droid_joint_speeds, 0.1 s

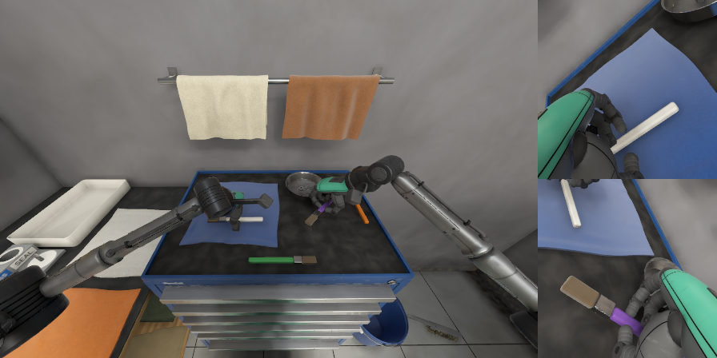R joints 33 46 -29 109 62 -73 -9, 482 -167 164, 0 0 -100, 70 71 0, 3, tips 18 33 106, 18 58 108, 6 44 65, -10 42 57, -22 42 52. L joints 43 39 -55 120 25 -88 60, 458 91 144, 1 0 -100, -100 1 -1, 15, tips 17 -26 107, 17 -68 108, 6 -43 74, -10 -40 66, -21 -39 60. Torso joints 360. Base. Head 0 36. Camera 100 0 579, 79 0 -61, 0 -100 0

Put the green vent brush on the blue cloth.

[0.00, 0.00, 0.00, 0.00, 0.00, 0.00, 0.00, 1.00, 0.000, 0.000, 0.000, 0.000, 0.000, 0.000, 0.000, 0.000, 0.000, 0.000, 0.000, 0.000, 0.000, 0.000, 0.000, -0.02, -0.32, -0.21, 0.15, -0.27, -0.35, 0.24, 0.84, 0.000, 0.000, 0.000, 0.000, 0.000, 0.000, 0.000, 0.000, 0.000, 0.000, 0.000, 0.000, 0.000, 0.000, 0.000, 0.000, 0.000, 0.000, 0.00, 0.00, 0.00]
